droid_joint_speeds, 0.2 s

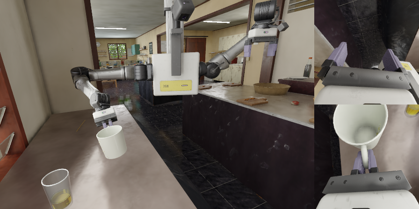R joints 97 77 -115 122 -119 29 40, 498 -321 140, 62 40 -68, 41 -90 -16, 11. L joints -1 127 25 116 133 -91 35, 353 358 444, 0 0 -100, 0 -100 0, 94. Torso joints 274. Base. Camera 1119 -77 445, -96 -5 -29, -4 100 -4

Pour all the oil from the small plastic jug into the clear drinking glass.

[0.05, 0.48, -0.21, 0.41, 0.20, -0.02, -1.10, 1.00, 0.00, 0.00, 0.00, 0.00, 0.00, 0.00, 0.00, 0.00, 0.000, 0.000, 0.000, 0.00]
